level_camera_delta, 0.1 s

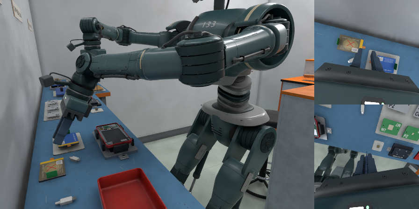R -258 133 858, 1 100 0, -80 0 60, 9. L -269 232 506, -45 87 -22, -46 -1 89, 26. Base. Camera 290, -1 28 96, 100 2 0

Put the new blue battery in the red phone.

R500500500500500500491 L487499552 B500500500
